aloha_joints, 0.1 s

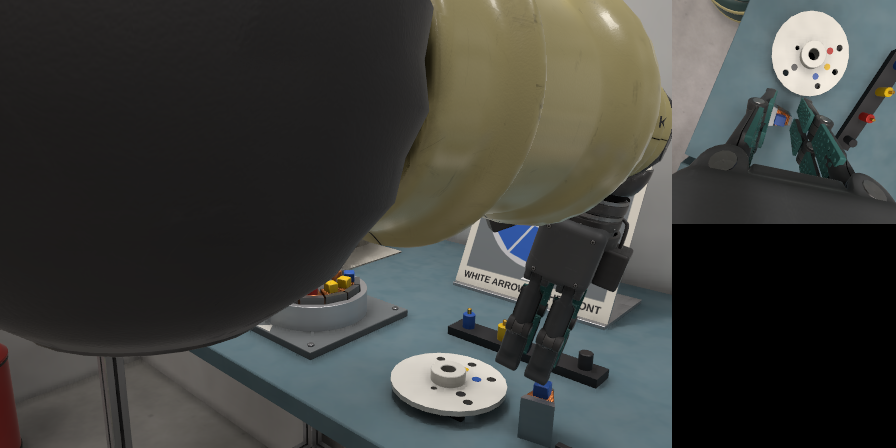R joints 124 84 50 100 -74 -83 -90, 611 -597 94, -5 23 -97, 97 23 0, 30. Torso joints 656. Base. Camera 92 -854 368, 67 70 -26, 72 -69 0
[2.165, 1.466, 0.876, 1.744, -1.287, -1.452, -1.573, 0.27, 0.656, 0.000, 0.000, 0.000]

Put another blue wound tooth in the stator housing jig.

[2.150, 1.462, 0.861, 1.739, -1.285, -1.424, -1.575, 0.27, 0.656, 0.000, 0.000, 0.000]
